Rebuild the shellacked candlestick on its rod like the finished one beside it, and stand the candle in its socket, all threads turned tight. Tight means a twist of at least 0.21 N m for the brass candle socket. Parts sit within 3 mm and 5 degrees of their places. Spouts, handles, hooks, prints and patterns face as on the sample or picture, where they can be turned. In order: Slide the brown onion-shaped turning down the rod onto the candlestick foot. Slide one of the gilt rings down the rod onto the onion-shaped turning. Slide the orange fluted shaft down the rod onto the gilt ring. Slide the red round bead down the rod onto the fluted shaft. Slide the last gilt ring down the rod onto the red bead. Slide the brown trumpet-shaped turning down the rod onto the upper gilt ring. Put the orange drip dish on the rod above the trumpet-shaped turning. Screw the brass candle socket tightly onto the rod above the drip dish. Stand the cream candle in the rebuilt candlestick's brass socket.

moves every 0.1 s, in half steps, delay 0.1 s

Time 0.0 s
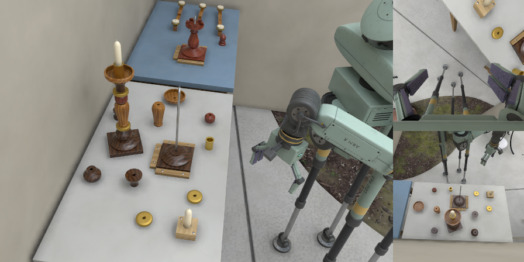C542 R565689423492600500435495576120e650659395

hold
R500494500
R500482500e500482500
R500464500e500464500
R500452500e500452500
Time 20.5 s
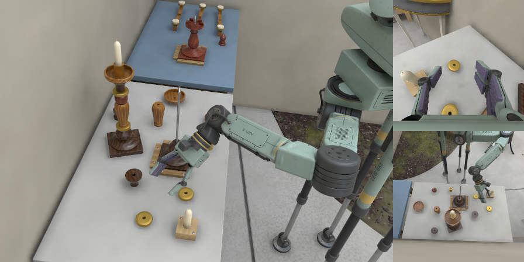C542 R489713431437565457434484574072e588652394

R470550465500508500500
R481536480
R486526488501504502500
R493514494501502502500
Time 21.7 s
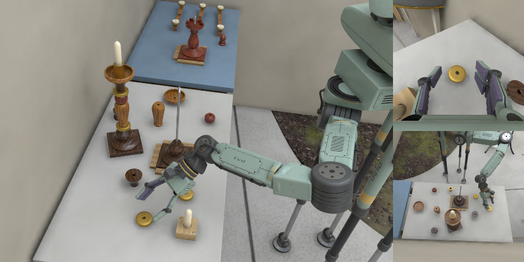C542 R479729421434564462440484578072e588662392

R486534493e488518503
R491524495
R494514496
R497508499
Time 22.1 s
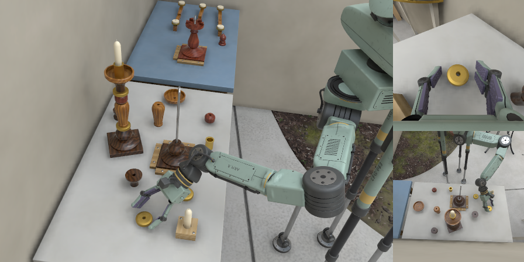C542 R476736420434564462439484578072e586667393

hold
hold
R500500500500500500468
hold
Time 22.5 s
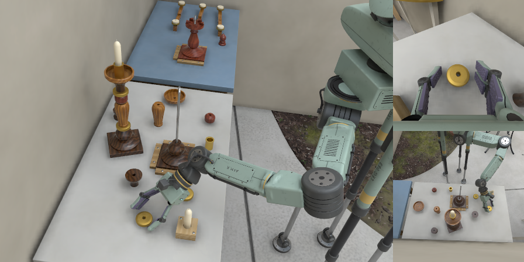C542 R476737420434564462440484578072e585668393

hold
hold
hold
hold
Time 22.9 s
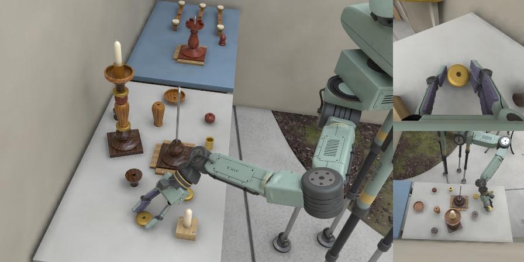C542 R476737420434564462440484578050e585668393

hold
hold
hold
hold
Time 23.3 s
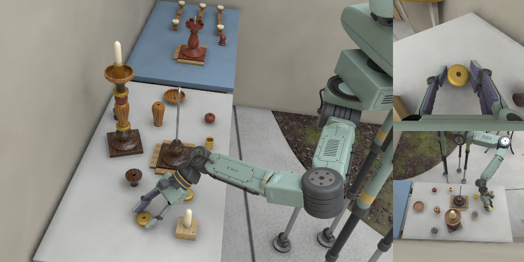C542 R476737420433564462440484578049e585668393

R501486502
R502468506
R504442516500502500500
R508422529500504500500e508446503
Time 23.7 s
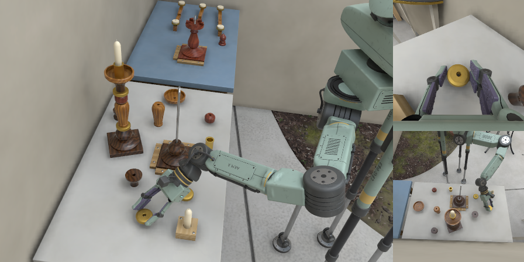C542 R476733420433564462440484578049e586666393

R514408542500504500500e504434509
R517404549500504500500e505436511
R516402554500504500500e504438514
R517402556500504500500e500438520
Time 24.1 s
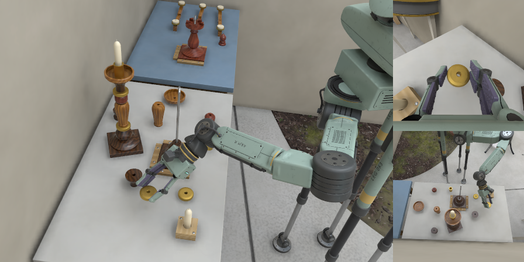C542 R479714430432564464442484580049e587654394

R517404556500504500500e500466511
R518402558500504500500e497482508
R519404555500504500500e491484510
R518402558500504500500e483490512
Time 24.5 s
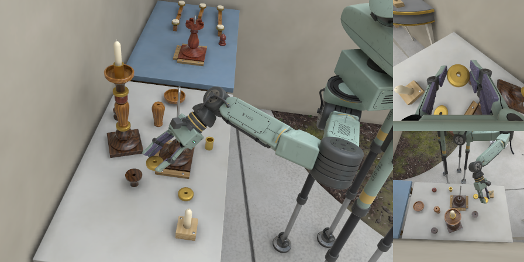C542 R483693442431564466445484582049e587646396

R518404558500504500500e480486515
R519406559500504500500e471488519
R520406561500504500500e466488521
R520410563500506500500e467476529
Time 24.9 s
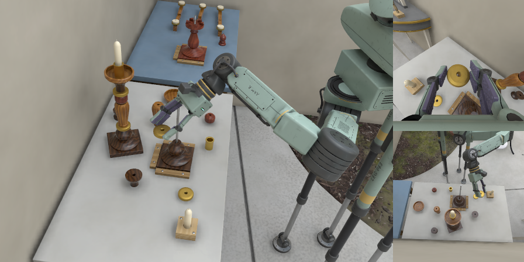C542 R488673454430564468447484584049e584642399

R523414569
R523418575500506500500
R524432583500506500500
R526450587500506500500e457474547
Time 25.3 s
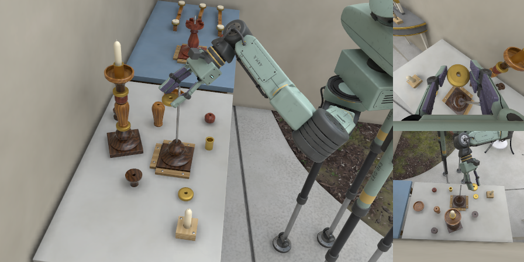C542 R492655469429564471451484586049e577635406

R524480581500506500500e446502541
R519508566500506500500e452510531
R511520541
R507518521500502500500
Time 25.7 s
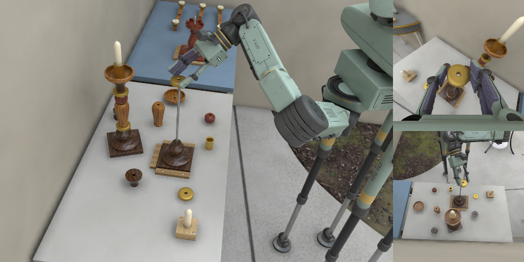C542 R497652484428564474454484588049e568632415

R501512508
hold
hold
hold
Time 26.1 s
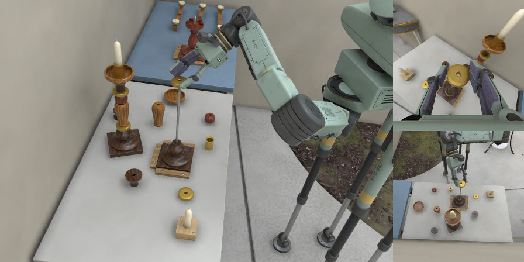C542 R497655486428564475455484588049e566633416

R500508500
R500516500
R500520500
R500524500
R500538500
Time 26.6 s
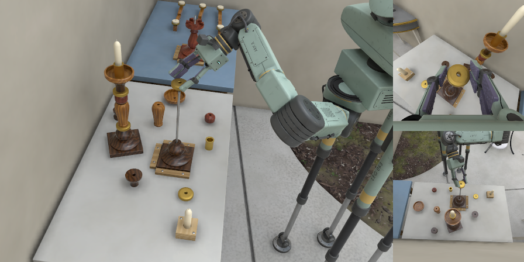C542 R497657486428564475455484588049e566634416

R499558498
R500580500
R500594500
R500602500
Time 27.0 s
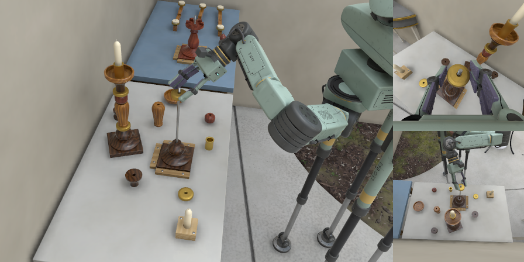C542 R497669486428564474455484588049e565638414

R500602500
R503606501
R502604499
R500602500
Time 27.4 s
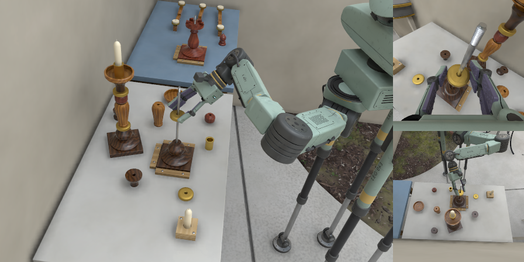C542 R497690486428564474455484588049e561646413

R500596500
R503580501
R503558501
R500538500
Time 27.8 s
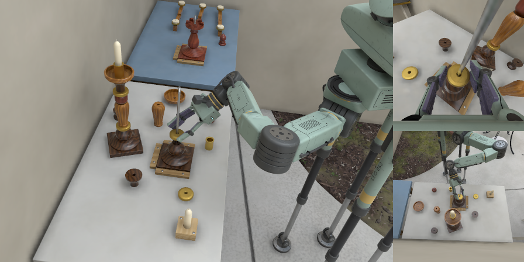C542 R498710486428564474455484588049e557655414

R500524500
R500510500
hold
R500502500
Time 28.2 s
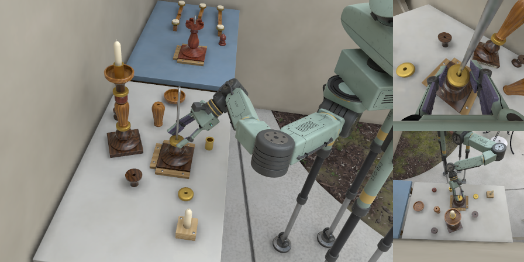C542 R498716486428564475455484588049e556658414

hold
R500502500500502500521
hold
hold
hold
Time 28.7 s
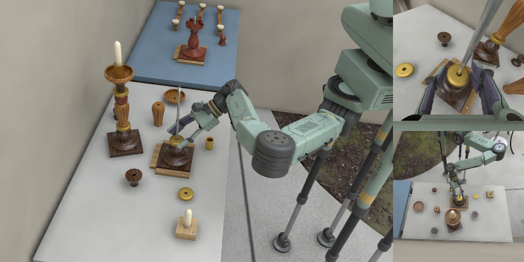C542 R498716486427564475456484588058e557658414

hold
hold
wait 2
R512500503
R524498511
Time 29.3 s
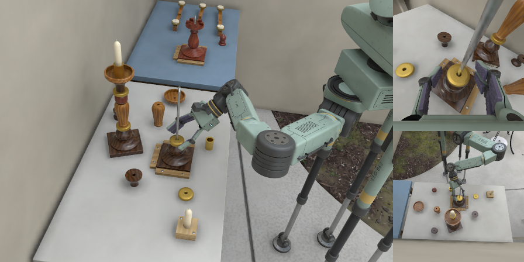C542 R498716486427564475456484588070e557658414

R532488534497508499500
R531476558496518500500
R517468582495528498500
R496464593495534498500
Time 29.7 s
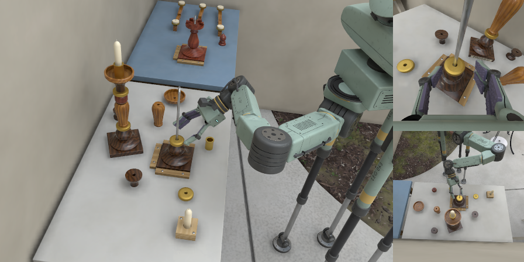C542 R503713492426564479461485591070e554657417

R477466590495538498500e481474536
R472470582493538499500
R466476573494538501500
R463484566494538501500
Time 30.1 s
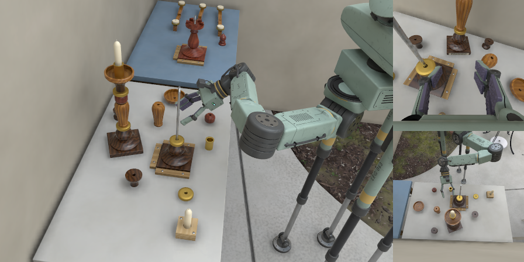C542 R500707511424564495485490598070e549652425

R458494555494538501500
R458500548494538501500
R459508541494536502500
R460514539494536502500
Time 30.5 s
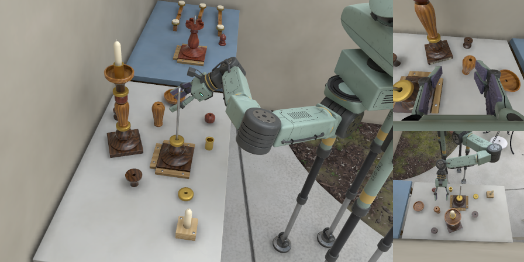C542 R492705523425565512512496599070e548652427

R464520533496530502500
R469522524496524502500e497510499
R477524516499518503500e498510501
R486520508499510503500e498508501
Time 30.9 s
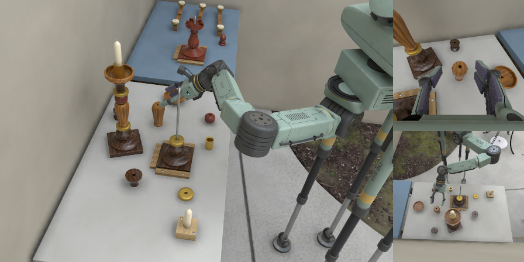C542 R485708530428565525533499594070e547655427

R494512502500504500500e499508498
hold
hold
hold
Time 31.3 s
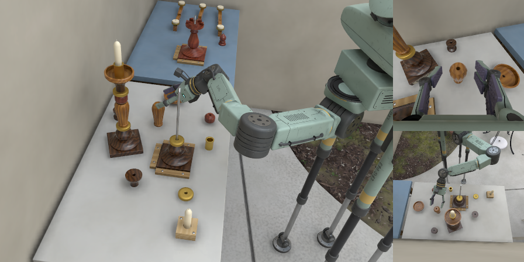C542 R483711532429564529538500593070e547656427

R496510502
R491522504
R485536506
R482544508
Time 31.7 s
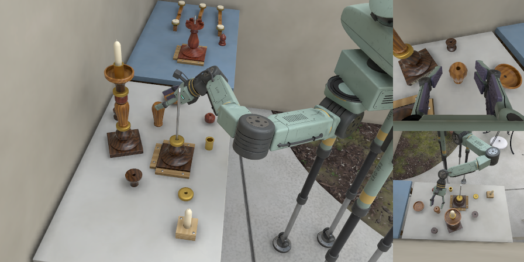C542 R482714532429564529537500593070e546658428

R482542508
R484534504
R491524504
R494516502
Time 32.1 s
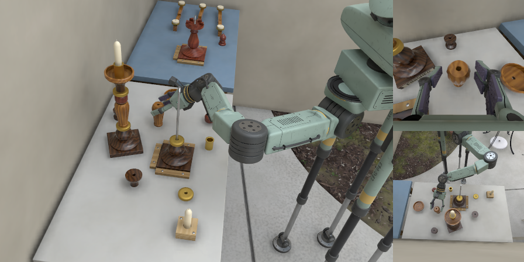C542 R478722534429564529537500593070e544664430

hold
hold
R500500500500500500469
R500500500
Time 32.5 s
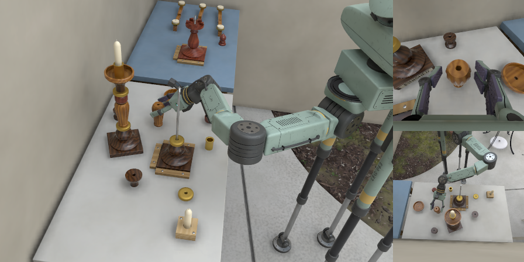C542 R478723534429564529537500593070e543665430

hold
hold
hold
hold
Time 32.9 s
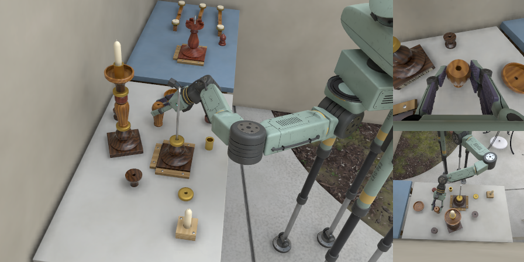C542 R478723534429564529537500593050e543666430

hold
hold
hold
hold
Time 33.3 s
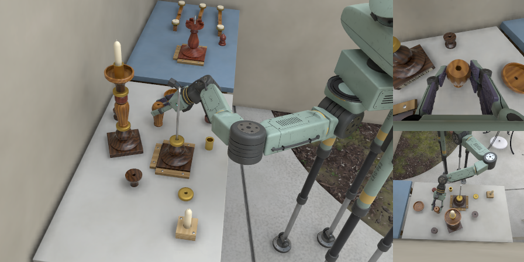C542 R478723534429564529537500593049e543666430

R501486497e503480501
R502468495e507470495
R504438490500502500500e514456487
R507416482e524446479
